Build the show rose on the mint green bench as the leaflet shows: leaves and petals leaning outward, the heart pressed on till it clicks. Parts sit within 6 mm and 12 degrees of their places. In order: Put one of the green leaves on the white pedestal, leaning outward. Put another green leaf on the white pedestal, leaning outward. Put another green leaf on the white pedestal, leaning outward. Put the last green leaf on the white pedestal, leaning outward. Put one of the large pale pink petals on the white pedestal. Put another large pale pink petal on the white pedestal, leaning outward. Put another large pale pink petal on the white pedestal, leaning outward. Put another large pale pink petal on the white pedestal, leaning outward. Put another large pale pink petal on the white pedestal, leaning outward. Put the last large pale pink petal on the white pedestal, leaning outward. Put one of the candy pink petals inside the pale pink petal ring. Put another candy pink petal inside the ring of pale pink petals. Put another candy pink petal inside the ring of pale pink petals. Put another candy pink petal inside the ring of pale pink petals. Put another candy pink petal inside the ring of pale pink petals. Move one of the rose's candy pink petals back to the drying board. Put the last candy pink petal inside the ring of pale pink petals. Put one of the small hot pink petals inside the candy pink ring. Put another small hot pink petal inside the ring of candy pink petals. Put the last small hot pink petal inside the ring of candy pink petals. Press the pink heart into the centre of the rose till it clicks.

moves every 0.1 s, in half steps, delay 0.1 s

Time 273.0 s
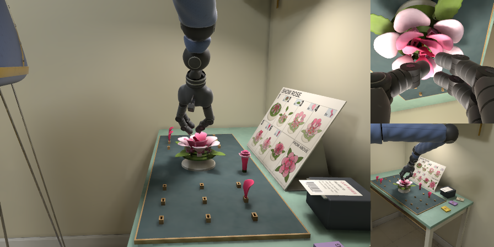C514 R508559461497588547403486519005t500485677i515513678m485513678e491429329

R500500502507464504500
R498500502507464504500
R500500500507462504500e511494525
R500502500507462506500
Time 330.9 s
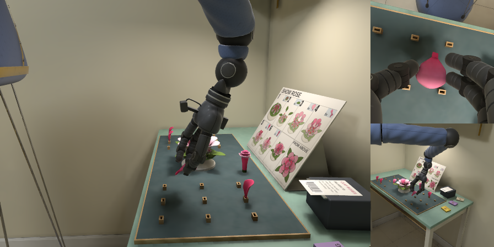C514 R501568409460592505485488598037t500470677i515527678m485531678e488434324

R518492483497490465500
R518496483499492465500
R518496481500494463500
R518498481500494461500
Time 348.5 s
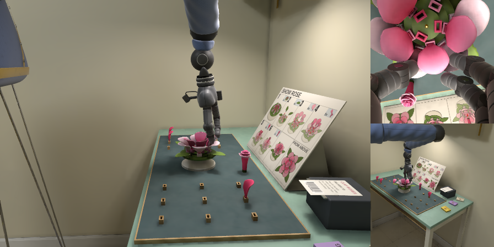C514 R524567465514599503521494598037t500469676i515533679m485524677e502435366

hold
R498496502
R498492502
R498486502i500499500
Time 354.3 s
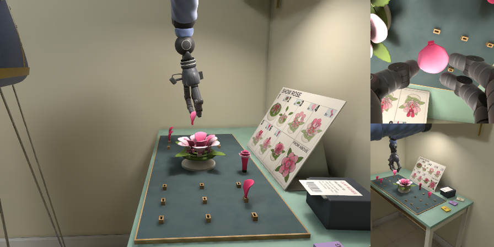C514 R512551505516598509474495596035t500470676i515532678m485523677e503424401

R468490418497462505500
R469498416497462503500
R468500418497462503500e497488420
R471498426495464505500
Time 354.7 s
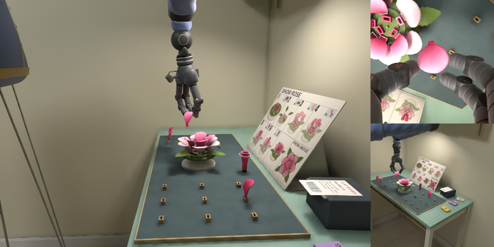C514 R505550487511599511448496585035t500470676i515532678m485523677e503420383

R474496437495464505500
R481500455495462503500
R490498471495460503500
R494498489496448501500e498488491
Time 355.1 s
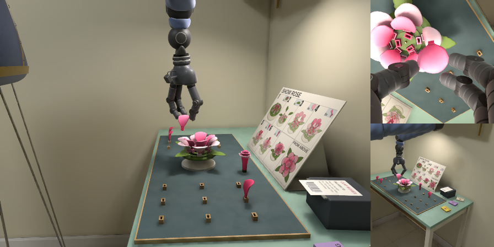C514 R501549475506599511426497567035t500470676i515532678m485523677e502417371

R498498498498432502500e498484502
R498496502498420502500
R500496502500412500500e498482508
R498498500500408500500
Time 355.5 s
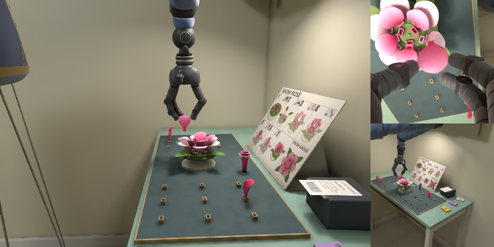C514 R501549474499599510402497521035t500470676i515532678m485523677e501413370

R498496502500406500500e498474520
R500496502500412500500
R499496504500420500500
R498502502500436500500e500486531
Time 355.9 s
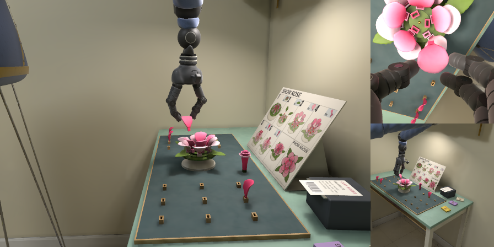C514 R501550474493599508411497455035t500470676i515532678m485523677e501407375

R498510502500458500500
R498510502500478500500
hold
hold
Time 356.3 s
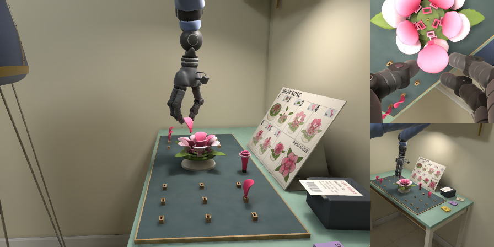C514 R501551474491599506426497432035t500470676i515532678m485523677e501405379

hold
R498504502
R498514502
R498528502
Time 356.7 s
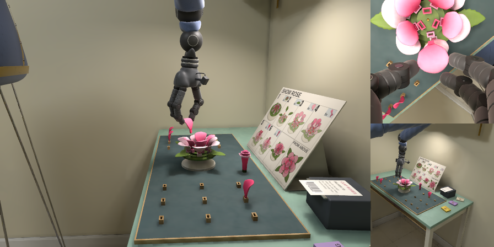C514 R501552474491599506426497433035t500470676i515532678m485523677e501405379

R498536502
R498536500500500498500
R498532500
R498522502e503516507
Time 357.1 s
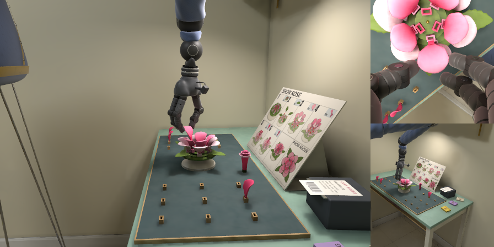C514 R501560474491599506426497433035t500470676i515532678m485523677e502411381

R497514503
R498510502
R498510500
R500510498503500503500
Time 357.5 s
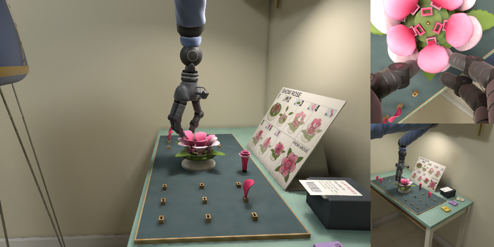C514 R501564474491599506426498433035t500470676i515532678m485523677e502413382

R503508497507500508500
R503506497507500508500
R500502500503500505500
hold
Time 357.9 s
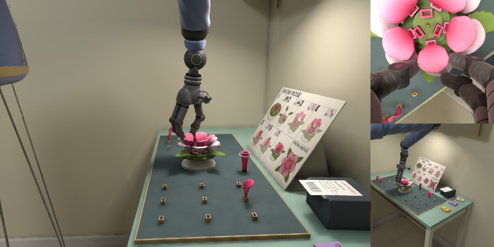C514 R502566473487599509426497432035t500470676i515532678m485523677e502416379

hold
R496498501t500505499i500493499
R496498499t500502500i500498500
Rt500499500i500501500m500501500
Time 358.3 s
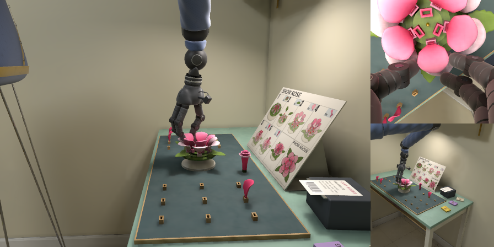C514 R501566474487599509426496432035t500470676i515532679m485523677e502417378

Rt500498500i500502500m500503500
Rt500497500i500502500
hold
R498494502
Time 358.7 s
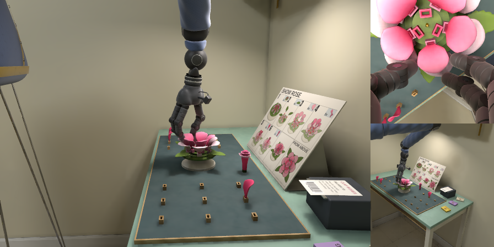C514 R501566473487599509426496432040t500467677i515534679m485525677e502417378

R498488502i500498500m500505501
R498476500500502500500m500506501
R501466494500508500500
R514462472502528502500i500499499
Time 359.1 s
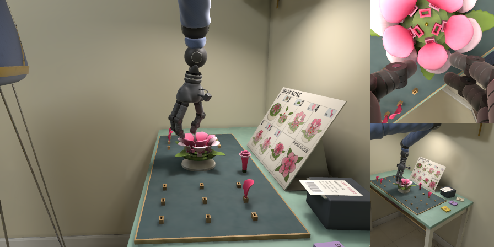C514 R501563473487599509425496433042t500466677i515533679m485529678e502415377

R526464446502552502500m500502500e488496412
R537478424502572502500e483512388
R545492413502586502500e478526381
R548498410502590502500e472530380
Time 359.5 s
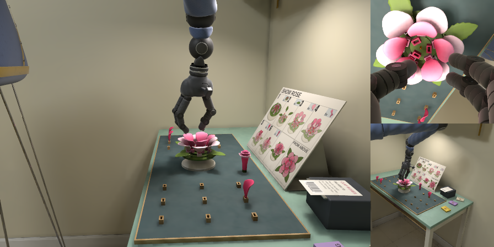C514 R508557460491598515405496470043t500466677i515532678m485532678e500414360

R548498408502592500500e467530385
R546498408502592500500e464528392
R548496410504592501500e460524398
R545498412502592498500e462524410
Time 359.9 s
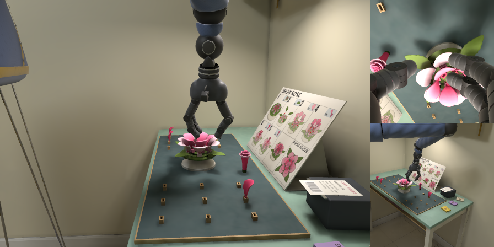C514 R519558441502598520408494538043t500466677i515532678m485532678e493420335

R545498412502592498500e465520425
R547498412502592498500e468516438
R547498412502590498500
R547498412501592496500
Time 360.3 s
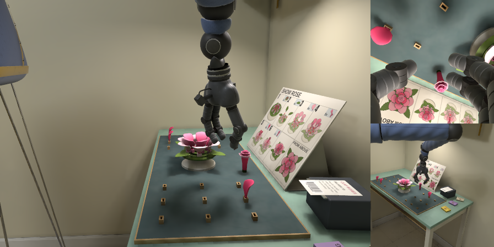C514 R530558421515597517452492587043t500466677i515532678m485532678e485423318

R547500414501590496500e482514470
R540524427501578496500e494520489
R530546445498558498500
R514556470498534498500
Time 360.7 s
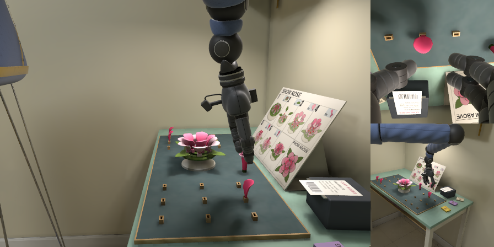C514 R540562403524597506511491599043t500466677i515532678m485532678e481427311

R504550493
R498532502
R495514503
R496502501
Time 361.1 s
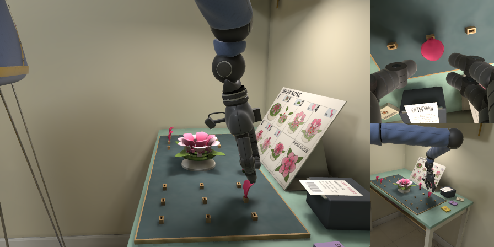C514 R542571401525597503521492597043t500466677i515532678m485532678e482433313

hold
hold
hold
R499504504
R497512503
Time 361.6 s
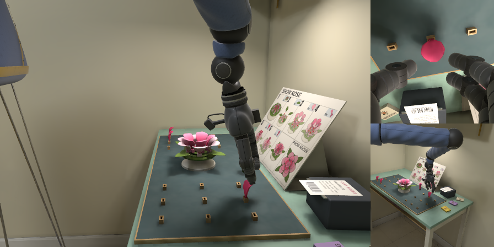C514 R542571400525597503521492597043t500466677i515532678m485532678e482433313

R497520503e506510509
R497526503
R497524503
R498516502
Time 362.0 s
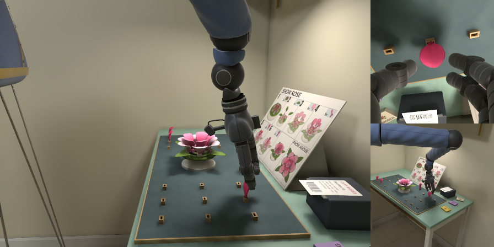C514 R542576401525597503521492598043t500466677i515532678m485532678e483435314

R496510501
R496504501
hold
hold
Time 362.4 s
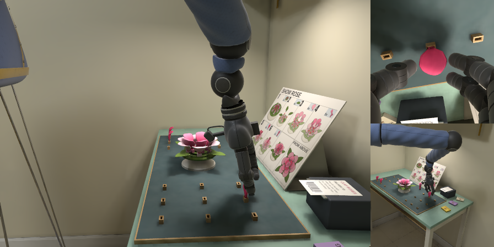C514 R542579401525597503521492598043t500466677i515532678m485532678e483437315

hold
R500498502498500500500
Rt500505500i500496500m500495500
R498496502
R496496499t500505500i500496500
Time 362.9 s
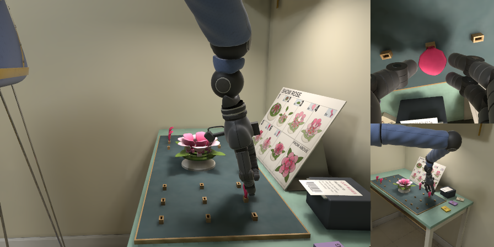C514 R542580401525597502521493598039t500469677i515530678m485530678e484437316

Rt500505500i500496500m500495500
Rt500502499i500499500m500499500
Rt500504498i500496499m500498499
Rt500507497i500494498m500497498
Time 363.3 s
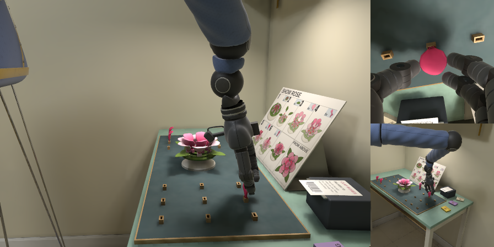C514 R542580401525597502521492598034t500472677i515530678m485526678e483437315

Rt500507498i500493498m500497499
Ri500492498m500497499
Rm500498500
hold
hold
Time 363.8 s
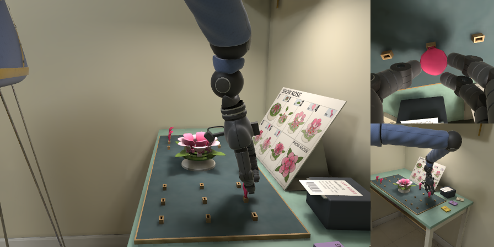C514 R542580401525597502521492598030t500473676i515530678m485522676e484437315

R496494499503500497500t500506499i500491498
R492492498504502491500
R492486498504502493500
R496478501
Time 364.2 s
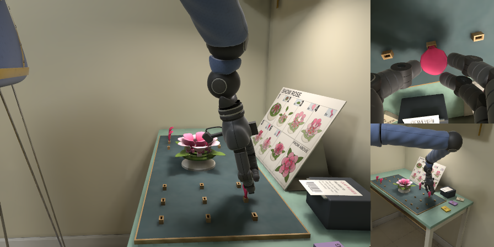C514 R541579400528596504521490597030t500474676i515530678m485522676e482437313

R500464502500506500500
R498450502500512500500
R495432503500514498500
R495416503498516498500e500460500
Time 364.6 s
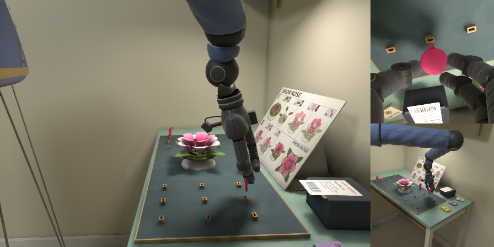C514 R541571400529596503527489596030t500474676i515530678m485522676e481435311

R497406505498518500500e501454504
R496410511498518500500e504462509
R484432537498518500500e518472530
R472456564498518500500e535478558
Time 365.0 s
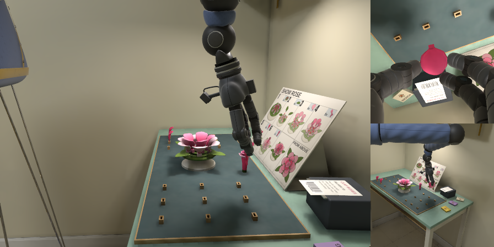C514 R540552402531595499538488592030t500474676i515530678m485522676e480426310

R464476582498518500500e545486579
R461492588498518500500e547496588
R460496590500518500500e544500589
R459498587500518500500e542502593
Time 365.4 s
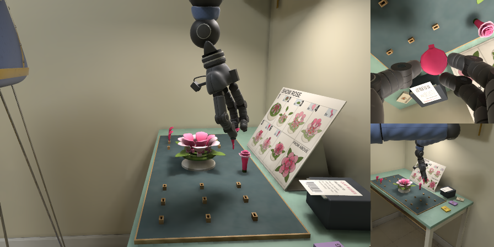C514 R534548419531595495550489586030t500474676i515530678m485522676e488422325

R459498585498518500500e539504596
R459496587498518500500e536484608
R461496588500518500500e531468615
R460494590498516500500e526472616
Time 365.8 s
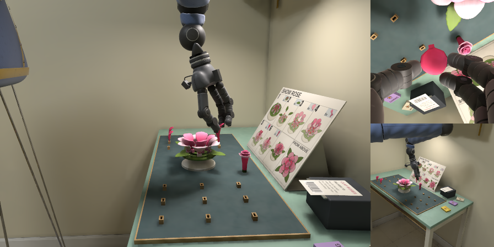C514 R525548437530595490561489578030t500474676i515530678m485522676e497421347

R461498586498516500500e519468621
R464498582500518498500e513470613
R466500575500518498500
R471504559500518500500
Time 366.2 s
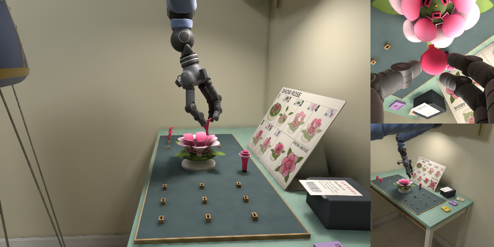C514 R518549455530594486571488569030t500474676i515530678m485522676e501413373

R482506535500514500500e503506552
R493506515500510500500e500496537
R497502503500506500500e499494514
hold
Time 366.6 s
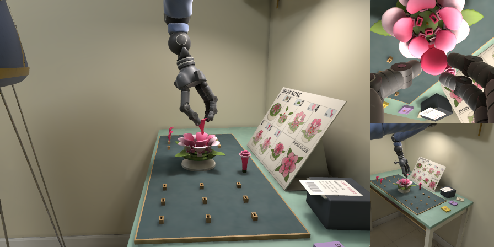C514 R515550461528594483577489562030t500474676i515530678m485522676e502413386

hold
hold
R497506503i500490497m500499500
R495518505
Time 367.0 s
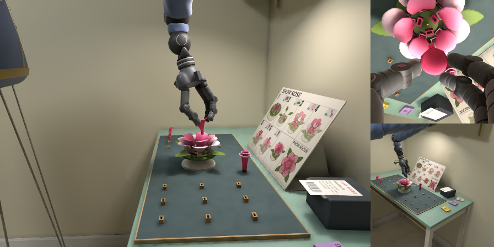C514 R515551461528594483578489562030t500474676i515530678m485522676e502412387

R495532505
R497540503
R498534502
R498522500
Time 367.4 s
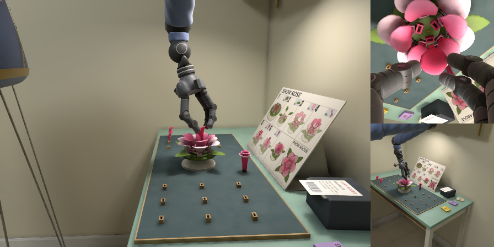C514 R515558462528595482578489562030t500473676i515529678m485521676e503417388

R496516499
R496514501e502512502
R498512502e501510504
R497510503e501512504
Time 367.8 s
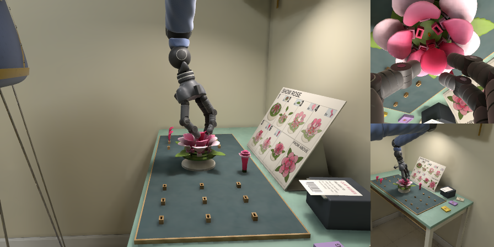C514 R515562462528594482578489562030t500473676i515529678m485521676e503421389

R497508503e502514502
R498504502e501508496
hold
hold
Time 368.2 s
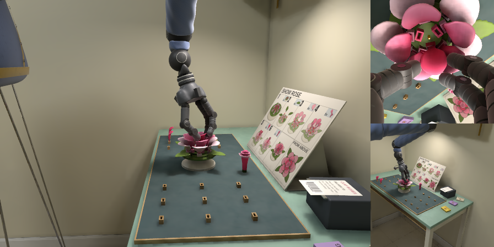C514 R515564462528594483578489562030t500473676i515529678m485521676e503422390

R498496502
hold
Rt500505499i500493498
R498498502t500502500i500497500
R500498502t500499500i500501500m500501500
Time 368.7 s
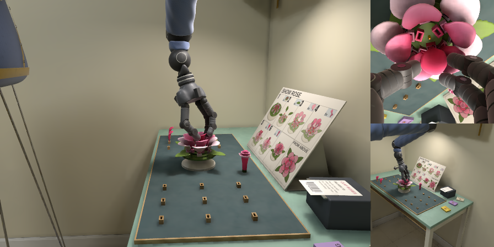C514 R515564462528594483578489562030t500473677i515529678m485521676e503422390

Rt500498500i500502500m500502500
Rt500497500i500503500m500503500
Rm500503500
Rt500498500i500501500m500503500
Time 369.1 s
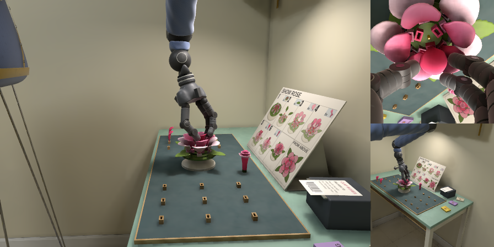C514 R515564462528594483578489562034t500471677i515532678m485522676e503422390

R498494502i500498500m500504501
R498486502i500497500
R495476503
R494466509m500502501
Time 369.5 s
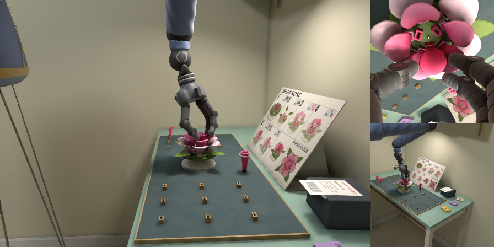C514 R515563462528594483578489562037t500469677i515531678m485526677e503421389

R485460534500494500500m500502501
R475460560500486502500m500502501e496476538
R465476587500480502500m500502500e495488564
R459490606502476502500e495502581
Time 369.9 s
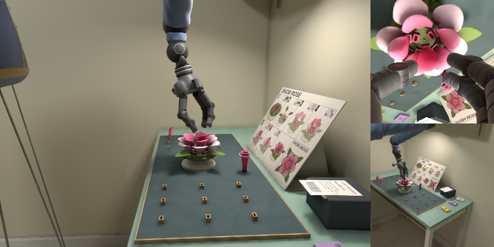C514 R513556469528595485574489566038t500469677i515530678m485528678e503417393

R455498615502476502500e492508584
R455498615502474502500e490510586
R454500613501474504500e486516583
R457492614502474502500e482506584
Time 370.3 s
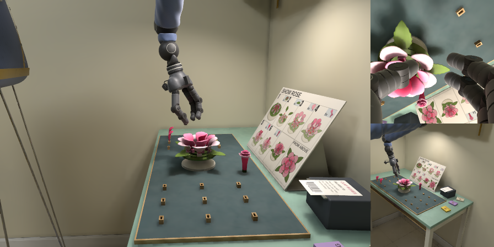C514 R504556492528595490561490578038t500469677i515530678m485530678e501417412

R453500615502474502500e480514584
R455496615502474502500e479514579
R455498615502474502500e475512581
R455498613502474502500e470510582
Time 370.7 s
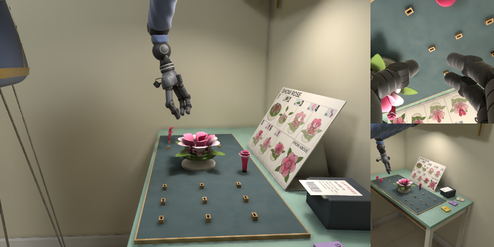C514 R495555517527596496545491589038t500469677i515530678m485530678e496419432

R453498615502474502500e469514579
R456504609502474502500e467520577
R466536585502480502500e472536564
R476564556502486502500e480554547
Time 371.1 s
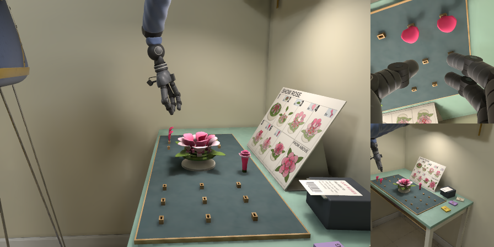C514 R486556542526597501528492596038t500469677i515530678m485530678e489421450

R488568526e491554525
R497556505e496544509
R498534498
R497518495
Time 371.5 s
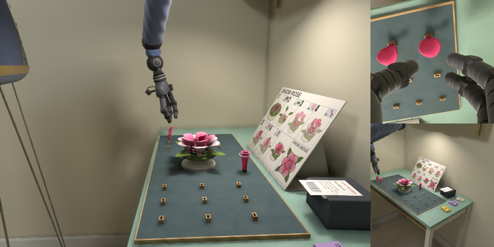C514 R483569550524597502522492597038t500469677i515530678m485530678e485430458

hold
R498500500
hold
hold
